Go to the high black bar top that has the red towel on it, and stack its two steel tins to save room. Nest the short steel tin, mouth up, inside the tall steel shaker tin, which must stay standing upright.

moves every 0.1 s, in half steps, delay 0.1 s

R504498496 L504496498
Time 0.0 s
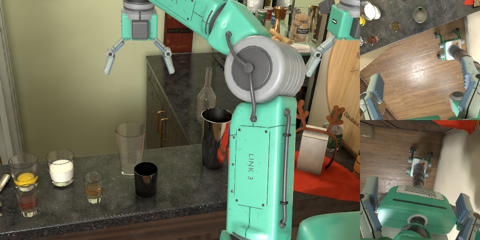C529 R585581447500600500599500513116e654562411 L484591464500600500599500512116e539563404

B505500500
R504498498 B518500500
B533500500
B542500499
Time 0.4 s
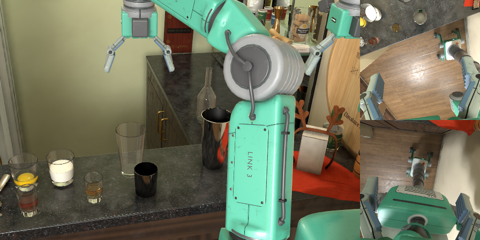C529 R585580452500600501599500513116e653562418 L483590470500600501599500512116e537563411

B541500499
L502498500 B530500500
B514500500
hold
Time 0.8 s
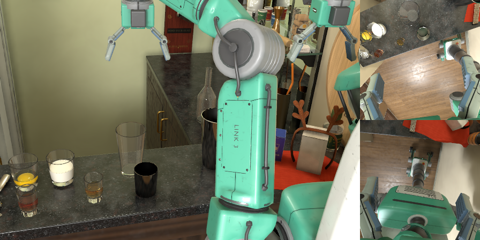C529 R582582470501600499599500512116e651562431 L481592487500600499599500512116e536563424

hold
hold
hold
hold
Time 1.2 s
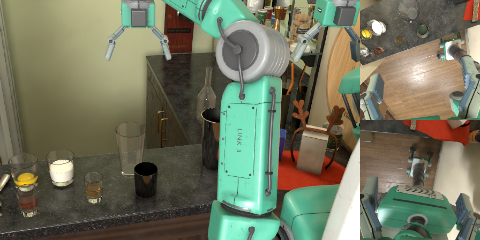C529 R583581467500600500599500512116e651562430 L482591484500600500599500512116e536562424

hold
hold
hold
hold
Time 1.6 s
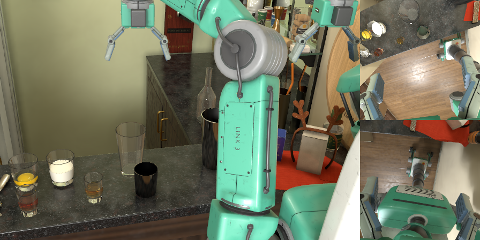C529 R583581467500600500599500512116e651562430 L481591484500600500599500512116e536562424

L506512502500494500460
L508530502500488500460
L510550502500488500460
L514566502500488500500
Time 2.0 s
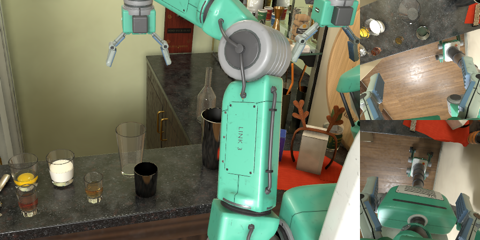C529 R583581467500600500599500512116e651562430 L482598485500600500598500519115e539563424

L516584504500486502460
L516592504500486502460e534514520
L514596504500488500460e530518526
L514598504500488500460
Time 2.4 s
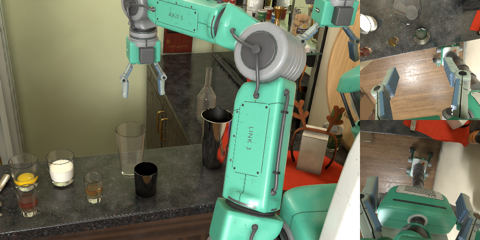C529 R583581467500600500599500512116e651562430 L485618486500600500596500528076e547565427

L512598504500486500460
L512596502500486500460
L510596502502488502470e500514522
L508590500502488502500e490510518
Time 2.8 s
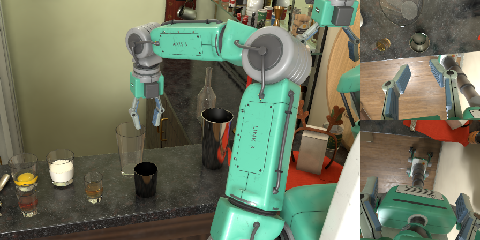C529 R583581467500600500599500512116e651562430 L487640488500600500593500538036e549569432

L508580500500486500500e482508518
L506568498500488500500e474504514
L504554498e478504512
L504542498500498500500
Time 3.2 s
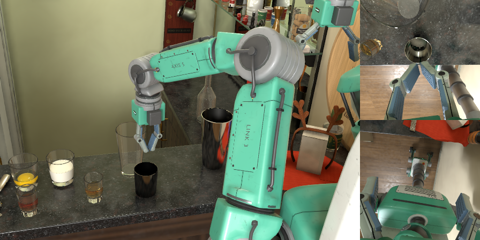C529 R583581467500600500599500512116e651562430 L487657488500600500589500545005e546569434

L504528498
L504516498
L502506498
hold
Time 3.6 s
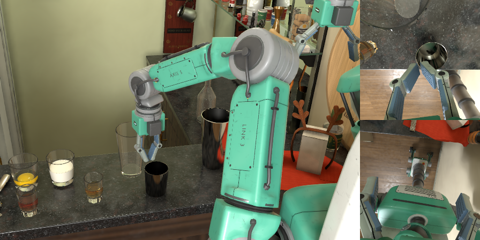C529 R583581467500600500599500512116e651562430 L488662488500600499589500545005e545570436

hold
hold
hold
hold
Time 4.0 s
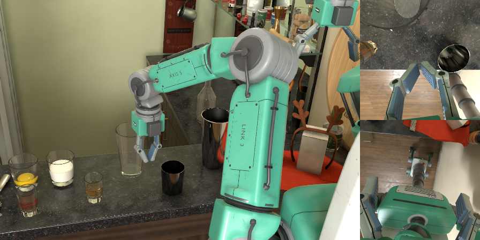C529 R583581467500600500599500512116e651562430 L487662488500600499589500545005e544570436

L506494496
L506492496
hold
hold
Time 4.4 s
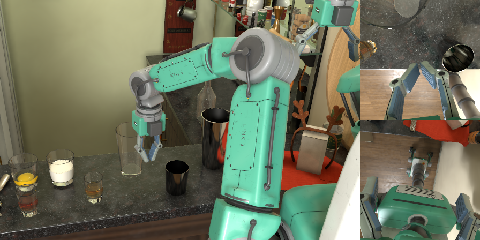C529 R583581467500600500599500512116e651562430 L488661488500600499589500545005e545570436

hold
L518496500
L536496504e510496494
L558496511e508490484
L572498515e504488478
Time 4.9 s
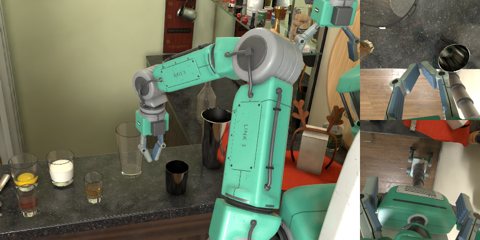C529 R583581467500600500599500512116e651562430 L493661489500600499589500545005e547569433

L574508515e500490482
L566520513e492492492
L542536509e478498506
L516546502e476506518
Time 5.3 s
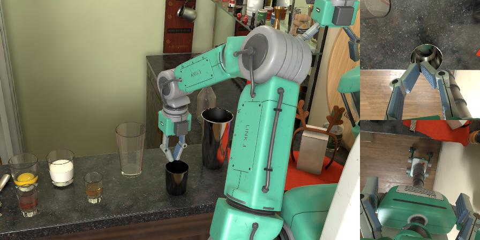C529 R583581467500600500599500512116e651562430 L507665492500600499589501545005e546567431

L502546498
L500536498
L502522498502500500500
L504512498502500500525
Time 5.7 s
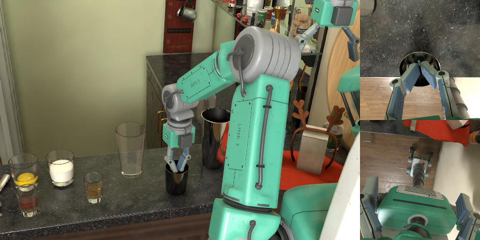C529 R583581467500600500599500512116e651562430 L507674493500600499589500545005e544569434

L504506496
L504504496
hold
hold
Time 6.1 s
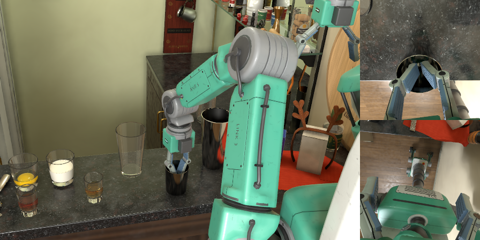C529 R583581467500600500599500512116e651562430 L508676492500600500589500545018e543569435

hold
L502496498
hold
hold
L502482498
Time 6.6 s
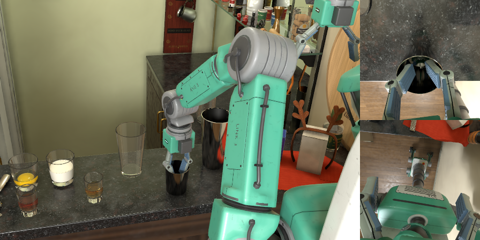C529 R583581467500600500599500512116e651562430 L508677492500600500589500545023e543569435

L502466498
L502448498
L504432498
L504414498
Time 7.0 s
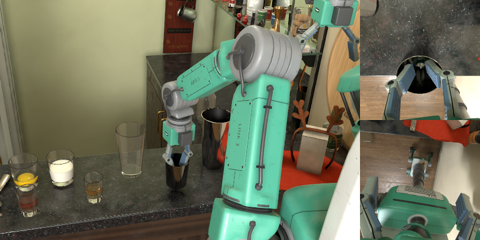C529 R583581467500600500599500512116e651562430 L508667493500600500589500545023e545567430

L504400498
L506394502
L514394510e514494480
L526402524
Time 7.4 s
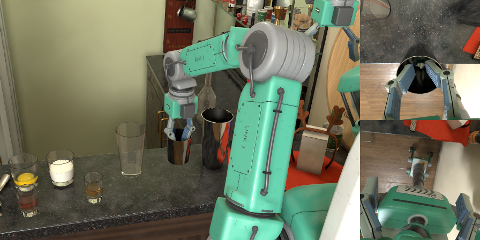C529 R583581467500600500599500512116e651562430 L509645494500600500589500545023e548563423

L538412538
L549428553e498510522
L559444563e488514532
L565462569e481518542
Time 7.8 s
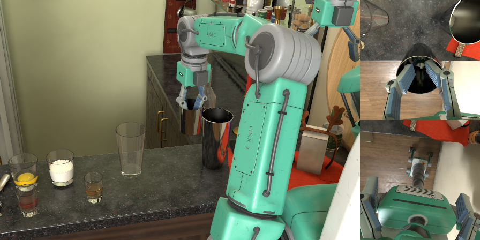C529 R583581467500600500599500512116e651562430 L518630505500600500589500545023e549565425

L563476569e481522548
L559488563e491528550
L551494553e499532548
L543496543e493528542
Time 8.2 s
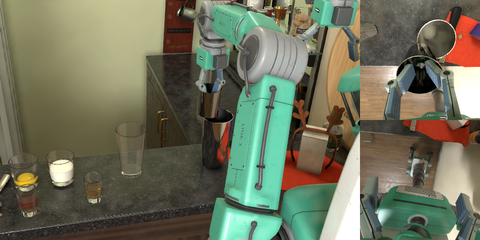C529 R583581467500600500599500512116e651562430 L531627519500600499589500545023e548570435

L536496532e486522534
L524498522e488516526
L516498512
L510496504
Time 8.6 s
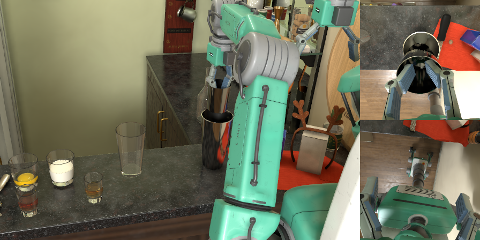C529 R583581467500600500599500512116e651562430 L536627525500600500589500545023e546573440

hold
hold
hold
L502508498
L502522498
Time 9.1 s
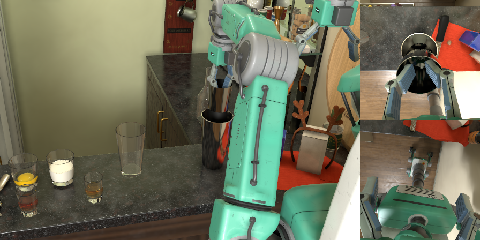C529 R583581467500600500599500512116e651562430 L536627525500600500589500545023e546573440

L502540496
L502552496
L502566498e488508512
L502572498e482510516
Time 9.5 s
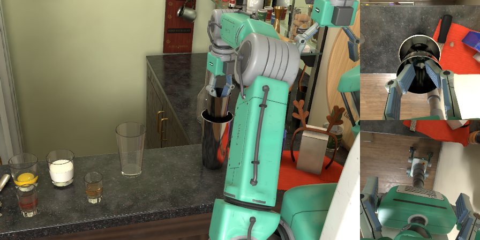C529 R583581467500600500599500512116e651562430 L536638525500600500589500545023e546574441

L502572498e490512518
L504566496
L504558496
L504552496
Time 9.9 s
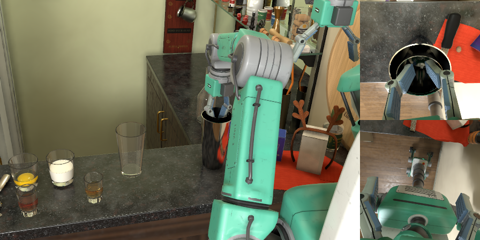C529 R583581467500600500599500512116e651562430 L536654525500600500589500545023e545576444

L504544498
L502538498
L502530498
L502522496
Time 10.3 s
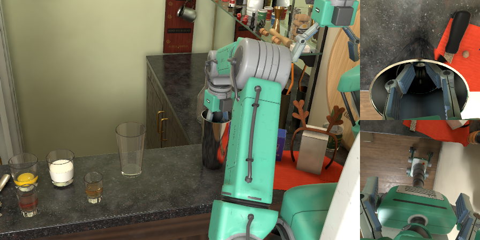C529 R583581467500600500599500512116e651562430 L536664525500600500589500545023e545578446

L504514496
L504510496500500500490
L504506498500500500490
L502502498500500500490
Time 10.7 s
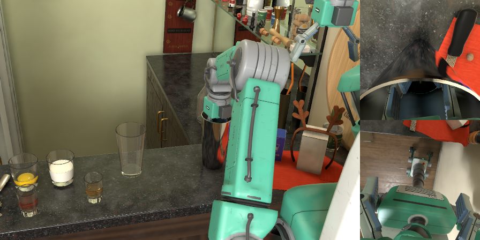C529 R583581467500600500599500512116e651562430 L536668525500600500589500545023e545579447

L502498498500500502490
L502496496500500502494
hold
L502496498
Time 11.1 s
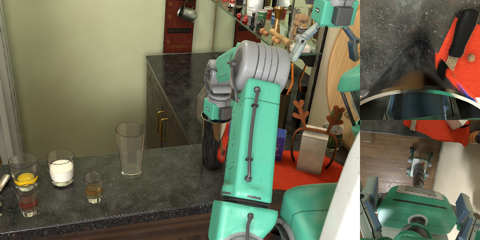C529 R583581467500600500599500512116e651562430 L536669525500600500589500545014e545579447

hold
hold
hold
L504480498
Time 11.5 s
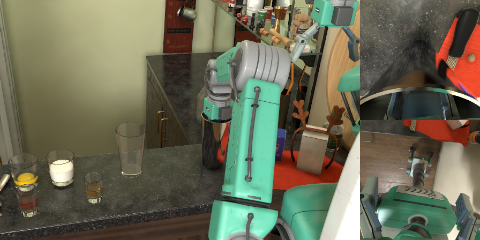C529 R583581467500600500599500512116e651562430 L536669525500600500589500545006e545580447

L504462498
L502440498
L502422496
L502404496
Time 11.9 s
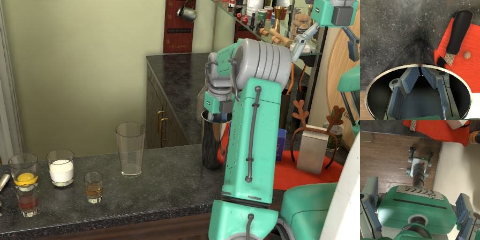C529 R583581467500600500599500512116e651562430 L536660525500600500589500545006e545576444

L502394496
L502392496
L504394490500500500540
L506402474500500500540
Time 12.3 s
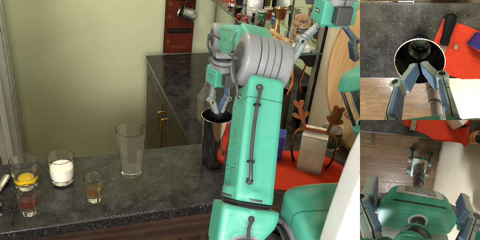C529 R583581467500600500599500512116e651562430 L536637525500600500589500545006e544572439

L509412458500500500540
L509430452500500500540
L509448454500500500540
L506466466498500500540
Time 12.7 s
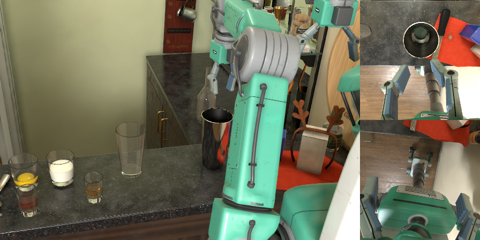C529 R583581467500600500599500512116e651562430 L537621516500600501589500545052e545566430

L506476478498500500540
L504488490500500500530
hold
hold
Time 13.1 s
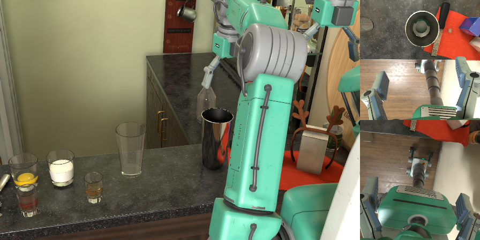C529 R583581467500600500599500512116e651562430 L537617513500600500589500545116e545565427

hold
hold
hold
hold
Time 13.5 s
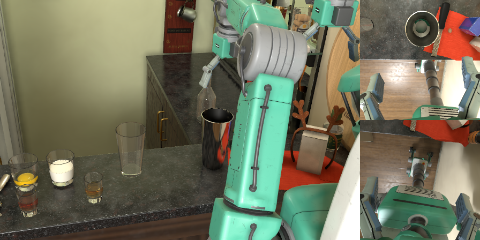C529 R583581467500600500599500512116e651562430 L537617513500600500589500545116e545565427

hold
hold
hold
hold
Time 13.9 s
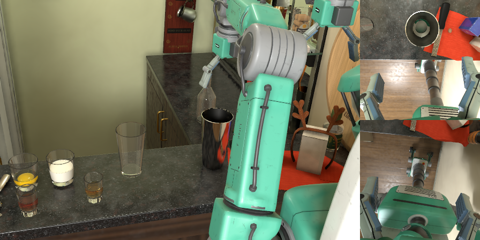C529 R583581467500600500599500512116e651562430 L537617513500600500589500545116e545565427

done
